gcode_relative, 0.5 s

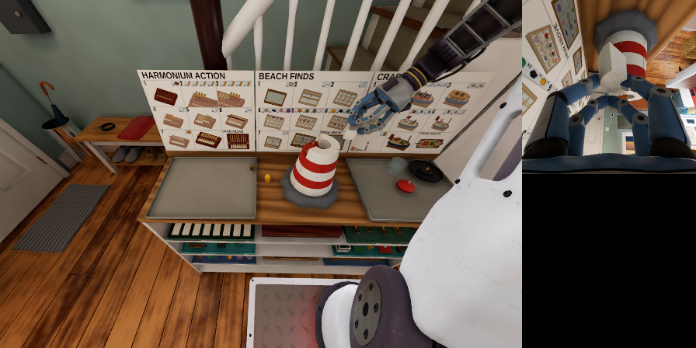R 784 -101 235, -8 63 -77, -98 -18 -5, 21, tips 19 -17 145, 18 21 146, -18 3 145, -18 -6 146. Base. Camera 292 191 552, 66 1 -76, 2 -100 0

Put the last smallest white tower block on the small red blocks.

G91 G1 X-32.9 Y115.7 Z21.1 A0.2 B-0.1 C24.2 S6.5
